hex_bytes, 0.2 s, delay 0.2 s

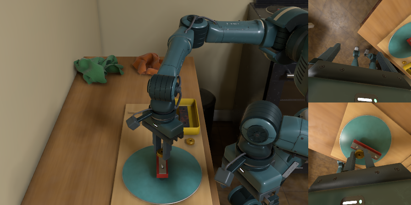R 17 628 674, -1 100 0, -67 0 74, 26. L 181 559 447, 0 100 0, -44 0 90, 110. Base. Camera 752, 0 57 82, 100 1 0

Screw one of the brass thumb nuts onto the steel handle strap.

8027F681F800800800D19800800800800800800000800800800
